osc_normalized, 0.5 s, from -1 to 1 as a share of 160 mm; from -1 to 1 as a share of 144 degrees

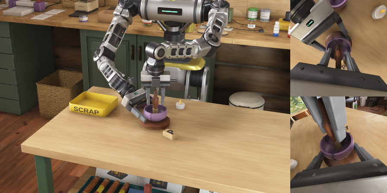R 572 51 36, 36 83 -43, 92 -40 0, 92. L 577 66 98, 0 0 -100, -30 95 0, 44. Camera 2099 496 815, -87 -27 -40, -30 96 0

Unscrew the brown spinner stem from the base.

[0.000, 0.000, 0.000, 0.000, 0.000, 0.000, -0.66, -0.004, 0.001, 0.001, 0.002, 0.001, -0.447, 0.21]
